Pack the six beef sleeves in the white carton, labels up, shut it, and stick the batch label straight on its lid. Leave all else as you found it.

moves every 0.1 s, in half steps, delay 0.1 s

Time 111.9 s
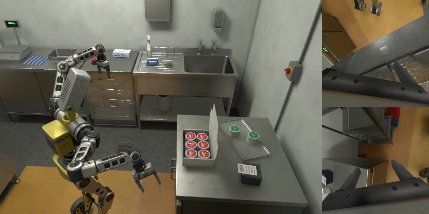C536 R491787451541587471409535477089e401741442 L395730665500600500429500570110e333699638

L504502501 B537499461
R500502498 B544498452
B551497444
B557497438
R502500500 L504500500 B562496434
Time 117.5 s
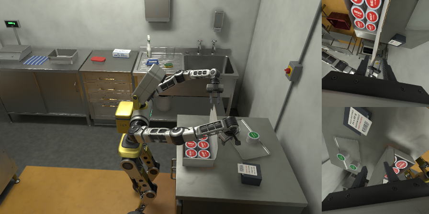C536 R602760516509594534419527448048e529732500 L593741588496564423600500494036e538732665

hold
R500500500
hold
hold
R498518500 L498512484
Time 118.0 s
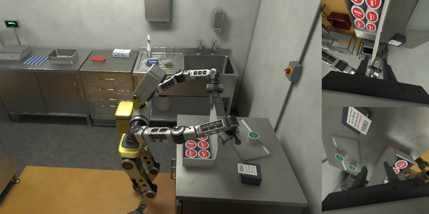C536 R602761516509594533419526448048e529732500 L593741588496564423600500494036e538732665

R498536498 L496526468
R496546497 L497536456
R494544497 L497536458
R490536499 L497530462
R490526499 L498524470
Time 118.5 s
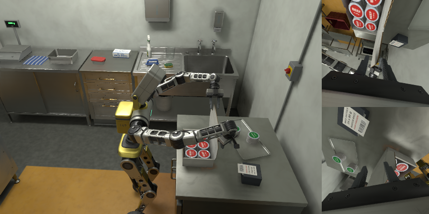C536 R601770516509594533419526448048e526737491 L593749579496564423600500494036e540735662

R494514499 L498514482
hold
hold
hold
R498500500 L496502500500500482472e489492524
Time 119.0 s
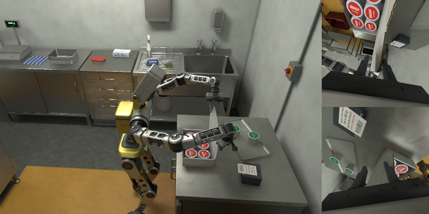C536 R600773516509594533419526448048e526738489 L592751576496564423600500494036e541736661

R496500499 L490502501497500462500
R492498499 L482504504497500446500
R490498501 L482506504496500436500e466500569
R488500501 L484510504496500432500e462498565
R486502502 L486514504495500430500e463498557
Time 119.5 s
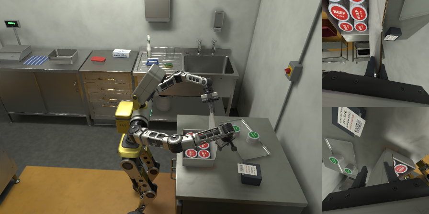C536 R598772516509594533419526448048e524738486 L589752576522558422591459495008e533735677

R484500502 L492520503497498430496
R485500506 L497522504498498432500e468482534
R487500506 L499516504495500442505
R489500505 L498514502497500458500
L500512502499500478500
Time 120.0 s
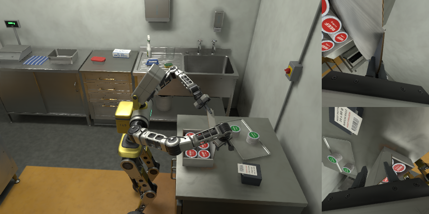C536 R594772516510594533419527448048e521738482 L586755576549535420554416497008e527733685

hold
hold
R500500500500500500500 L500500500500500500500
hold
hold
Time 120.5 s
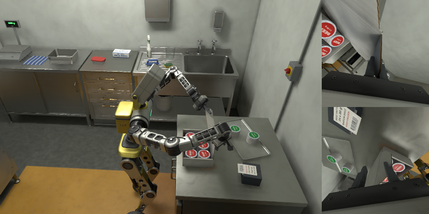C536 R594773516510594533419527448048e520738482 L585756576551532420549413497008e526733685

hold
hold
R497500504 L510510499498498482500e513548506
R493500509 L514516500498498464500e520592514
R492498513502500502500 L516520502497498458500
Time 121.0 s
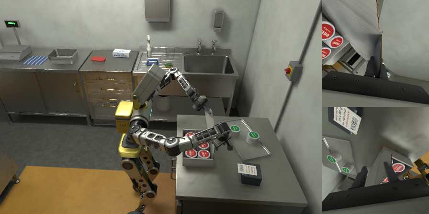C536 R593773517510594533419527448048e520738482 L585757576554525419539408497008e528742687

R492498513 L519520504497498456500
R492498513 L517520504494496454500
R492498517 L518522502494496448500
R495498521 L520524502495498440500
R497498523 L522526501494498436500
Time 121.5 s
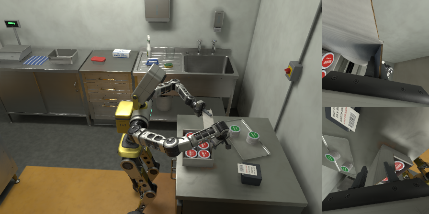C536 R591772520509594533419526448048e519738481 L588761575559496419494400501007e529770687

R501498524 L526528501494498436500
R505498522 L524528501496498452500
L516524502499498478500
R500502496500500500500 L500500500501500510500
hold
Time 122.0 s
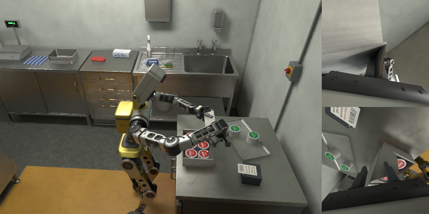C536 R591772522509594533419527448048e520737482 L590763575554476419464407503007e525791681

hold
hold
hold
R503500510502500502500 L518520502498498480500
R506500517 L529536503496496464500
R506500517 L527540505497494474500
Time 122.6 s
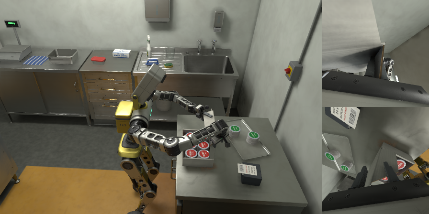C536 R592772523509594533419527448048e521737482 L591763575552472419457410504007e522800675

L519532506
hold
hold
hold
R497502508 L505514505505498524540
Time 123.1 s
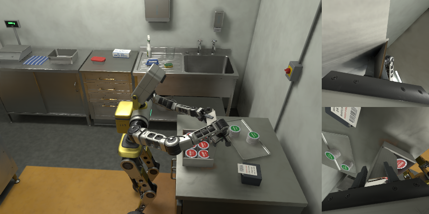C536 R592772524509594533419526448048e521737483 L592765575550465420448415505008e520806671

R494502513 L497506504505498544500
R490502517 L489496505505498558500e541362572
R487500522502500502500 L489494505506496566500
R491498523 L485484506506498566500
R493496525 L481480506506498566500
